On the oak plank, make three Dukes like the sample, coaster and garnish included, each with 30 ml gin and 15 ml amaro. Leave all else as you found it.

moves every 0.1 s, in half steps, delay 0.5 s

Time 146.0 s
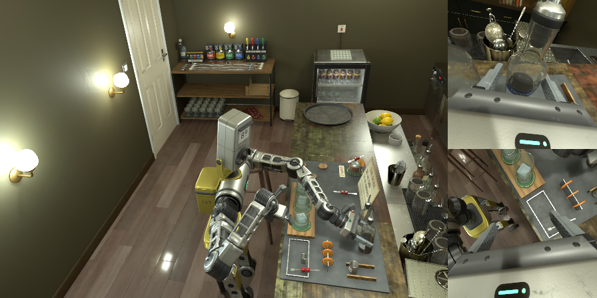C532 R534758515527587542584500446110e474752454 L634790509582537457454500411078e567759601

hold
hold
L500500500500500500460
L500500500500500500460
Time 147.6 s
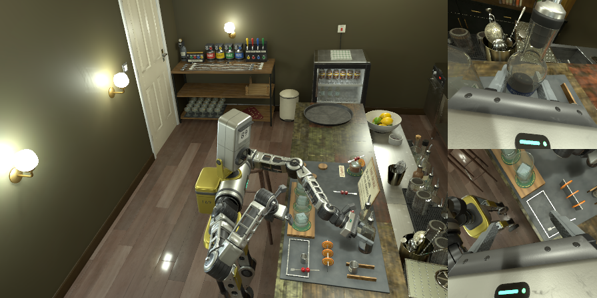C532 R534758515527587542584500446110e474752454 L634790509582537457453500411053e567759601

L468430512509520479500
L462452514509524475500
L460472513511526475500
L458488515511528475500
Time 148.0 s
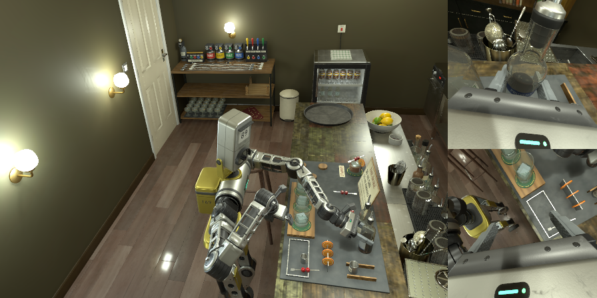C532 R535758515527587542584500446110e474752454 L634789509582537457453500411053e567758601

L458492515511528475500e512486548
L458496515511528475500e509486543
L458496513511528475500e507488541
L462498514511526475500
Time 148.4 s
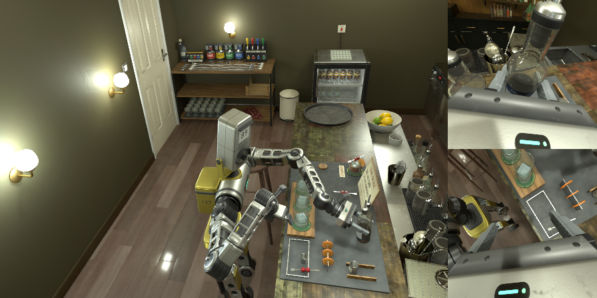C532 R534758515527587542584500446110e474752454 L628775511580530448443511418053e570749609

L466496512511526473500
L466498512511528473500
L468498512511528475500
L472500513511526475500
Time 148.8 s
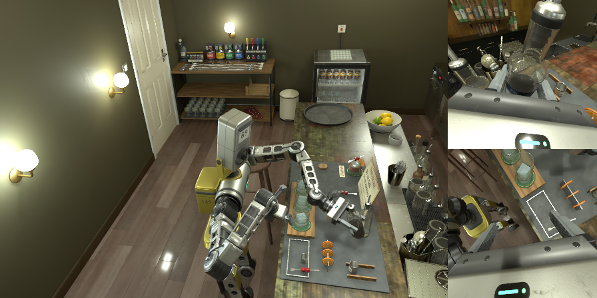C532 R535758515527587542584500446110e474752454 L619774514573521435432529433053e573746620

L475500511511526475500
L477500509511528475500
L479498510511528475500
L480498512511526475500
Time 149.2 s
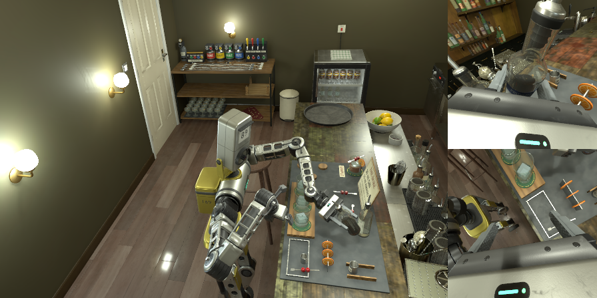C532 R535758515527587542584500446110e474752454 L611774517562514422427548451053e574745628

L483500510511526475500
L487500510511526473500
L489500509511528473500
L491500509511528475500
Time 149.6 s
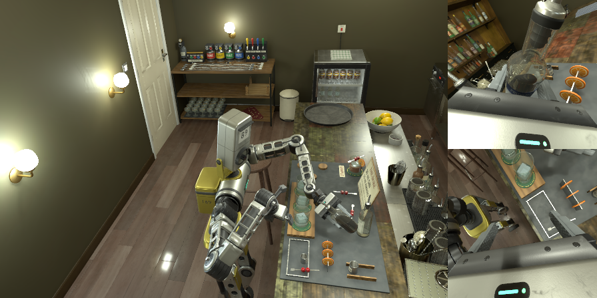C532 R534758515527587542584500446110e474752454 L606774519547511412430565470053e575747636

L493500509511526475500
L497502510511526475500
L501502508511526475500
L503502508511526473500
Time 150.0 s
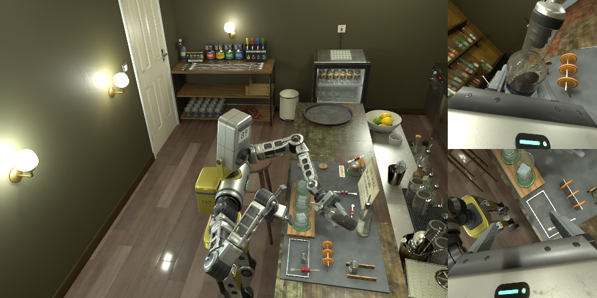C532 R534758515527587542584500446110e474752454 L602774521531511406439579490053e575750642

L501502508511526473500
L501504508511528475500
L501508508511528475500
L503520508509524477500
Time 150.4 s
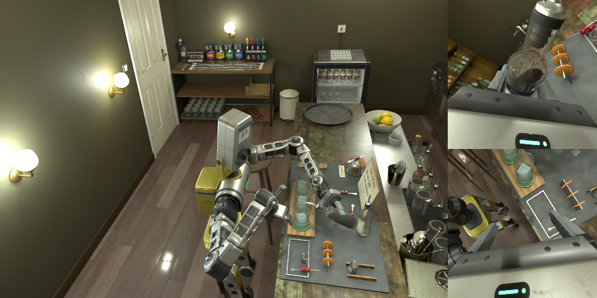C532 R534758515527587542584500446110e474752454 L600774523513516402455589508053e575757646

L503532508509520479500
L502534504506514487500
L500524502
L498514500
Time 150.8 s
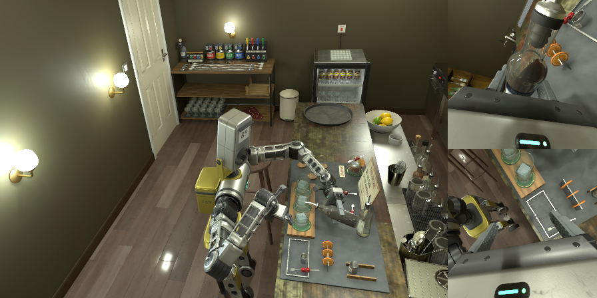C532 R534758515527587542584500446110e474752454 L601775525497524403476594524053e576763646

L500506500
L500502500
hold
hold
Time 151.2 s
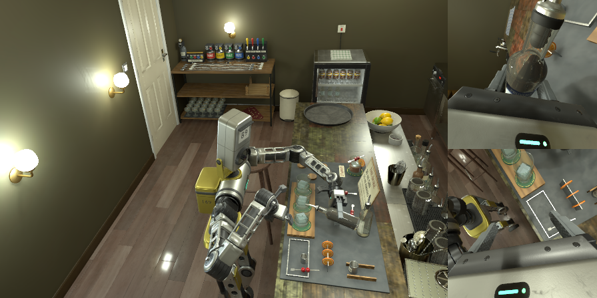C532 R535758515527587542584500446110e474752454 L602781527486531406494595532053e576767642

L502480500494500485500
L504464498485502470500
L502456498482502466500
L500458500482500468500
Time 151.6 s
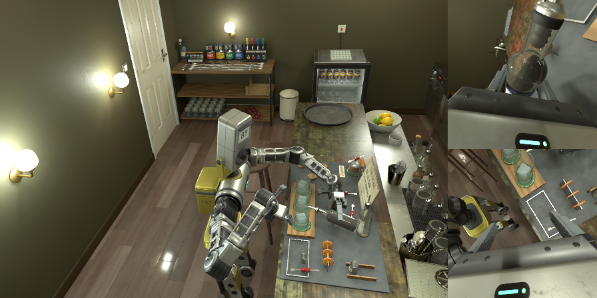C532 R535758515527587542584500446110e474752454 L602784526486531406494595532053e576769642

L498458504482498468500
L493458505482500468500
L489458505482500468500
L487458507482500468500
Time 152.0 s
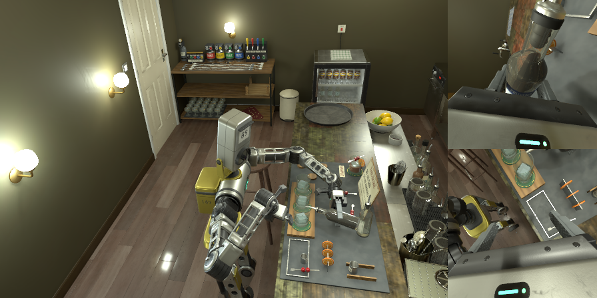C532 R535758515527587542584500446110e474752454 L602780526489528405504596527053e576769643

L483458508484500468500
L481454510484500468500
L478454512482500466500
L476458511481500470500
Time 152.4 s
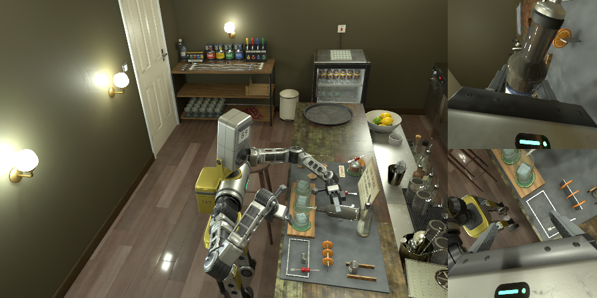C532 R534758515527587542584500446110e474752454 L601772527494517402528595515053e575771646

L485474508490500481500
L496490503497500494500
L500496500
hold
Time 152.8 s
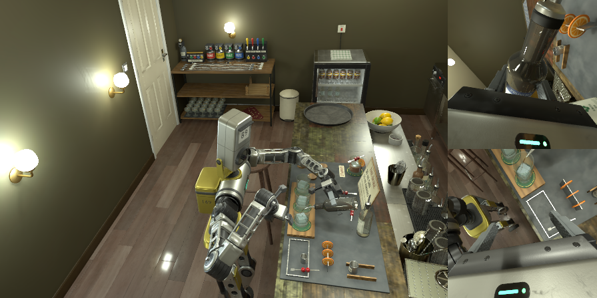C532 R534758515527587542584500446110e474752454 L598762528497506400550587503053e574774649

hold
hold
hold
hold
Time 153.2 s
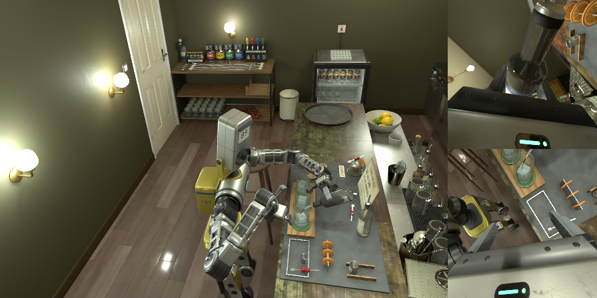C532 R534758515527587542584500446110e474752454 L595757530498498400563578497053e573776651

hold
hold
hold
hold
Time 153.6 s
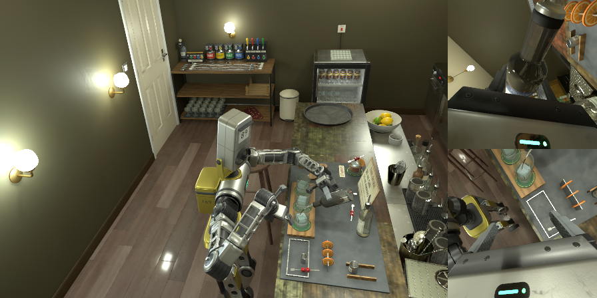C532 R534758515527587542584500446110e474752454 L595757530498498400562578497053e574776651

hold
hold
hold
L500500500
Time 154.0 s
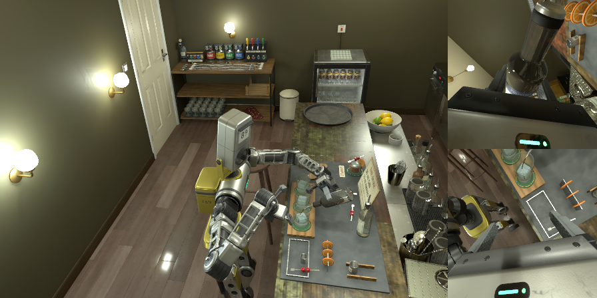C532 R534758515527587542584500446110e474752454 L595757530498498400562578497053e574776651

L504508498503500506500
L509516495507500513500
L515528492512500522500
L520538488517500528500
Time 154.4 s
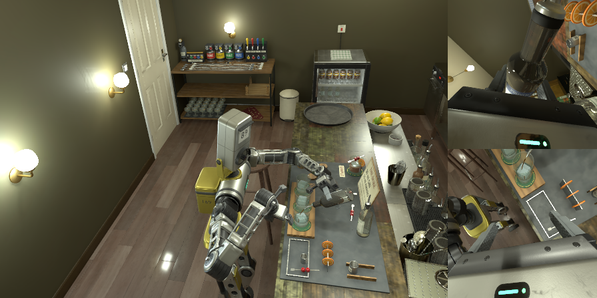C532 R534758515527587542584500446110e474752454 L595757530498498400562578497053e574776651

L522542488518500532500
L517542490516500532500
L513540493516500532500
L511538495518500532500
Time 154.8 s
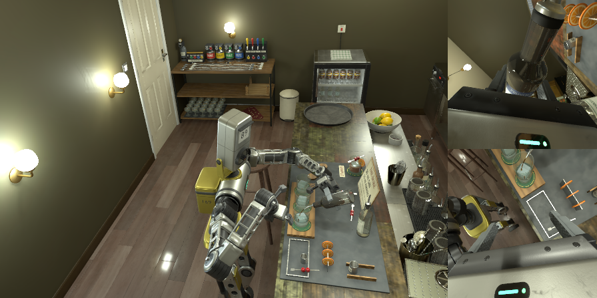C532 R534758515527587542584500446110e474752454 L596759529498500400559581499053e574776650

L508538497518500532500
L504540498518500532500
L502538500516500532500
L498536500516500532500
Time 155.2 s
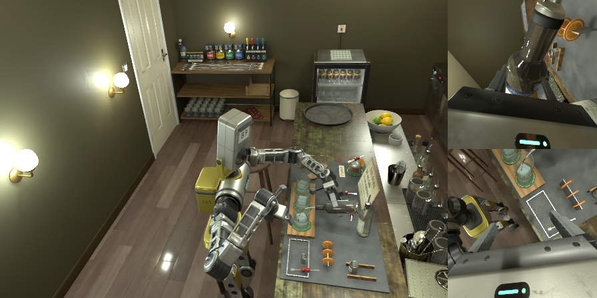C532 R535758515527587542584500446110e474752454 L600767527496511401539592509053e575773647

L496532502515500526500
L496522502510500519500
L498512502505500509500
hold
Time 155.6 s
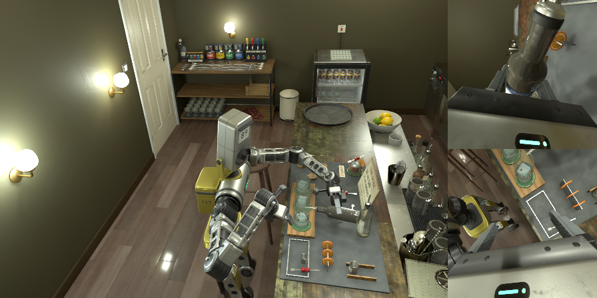C532 R534758515527587542584500446110e474752454 L602776526492523403515596522053e575770644

L500498500500500500500
hold
L500494504
L497472522500506500500
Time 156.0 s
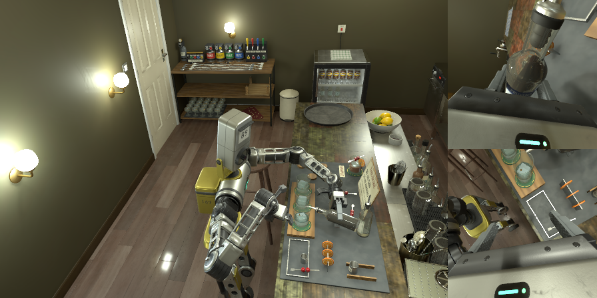C532 R535758515527587542584500446110e474752454 L601783526486531406496595531053e576769642

L497450544500514500500
L500456570498524498500
L500484587498530498500
L498524582500528500500
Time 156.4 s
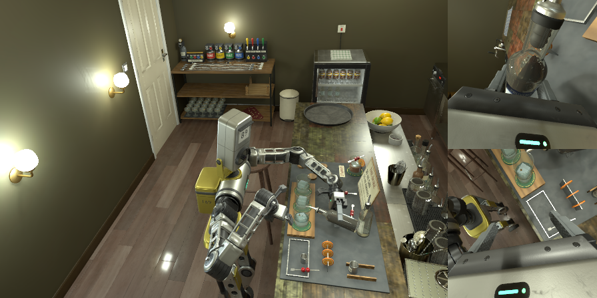C532 R534758515527587542584500446110e474752454 L602784526486531406494594532053e576768642

L497548562498522500500
L500524532489512489500
L503484508481504478500
L500460498475502473500
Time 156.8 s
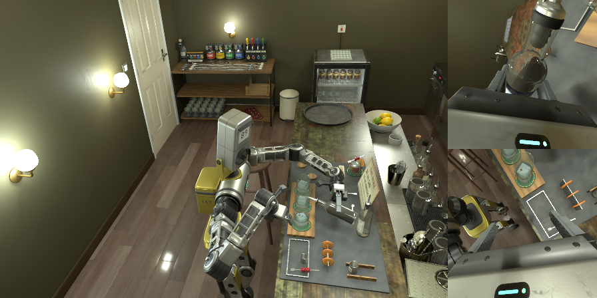C532 R534758515527587542584500446110e474752454 L601777535477531408498594533053e575766646

L498458500475500473500
L498460504475500473500
L495460505473500473500
L491458507473500473500
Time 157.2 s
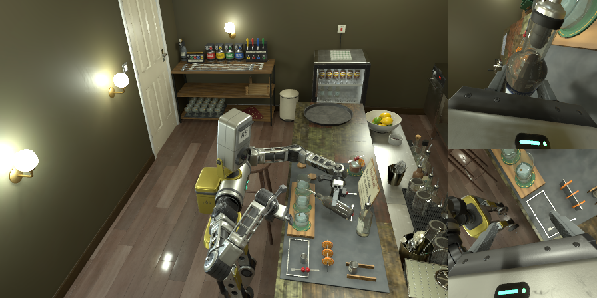C532 R535758515527587542584500446110e474752454 L601782548464529412506595529053e574772652

L489460511475500473500
L486456512475500473500
L484454514475500475500
L482454516475500475500
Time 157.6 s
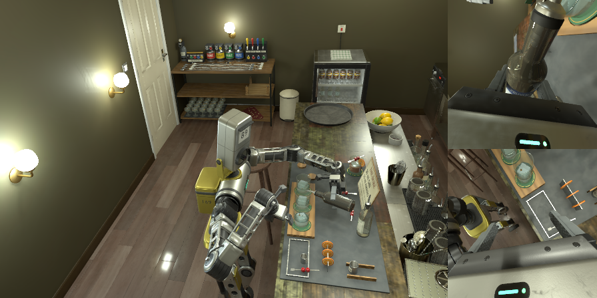C532 R535758515527587542584500446110e474752454 L601774548468520407526596512053e573774654

L482458516475500475500
L489474511484500484500
L495490505
hold
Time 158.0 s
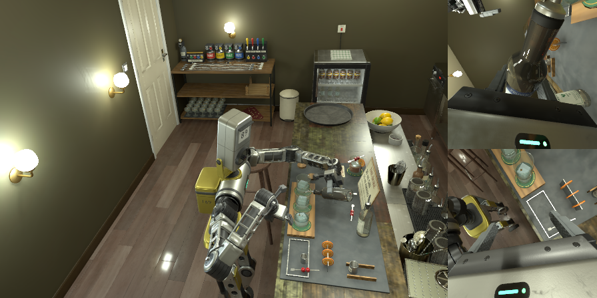C532 R534758515527587542584500446110e474752454 L599765550471508405545589494053e571778658

hold
hold
hold
hold
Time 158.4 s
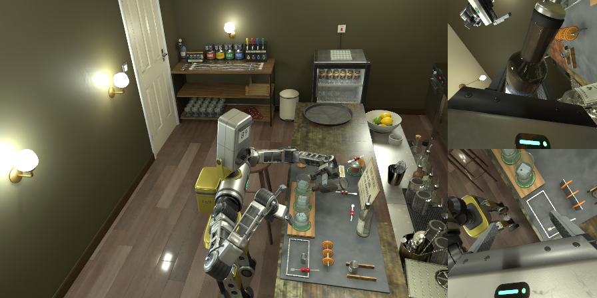C532 R534758515527587542584500446110e474752454 L595757553472498404559578481053e570781661

hold
hold
hold
hold
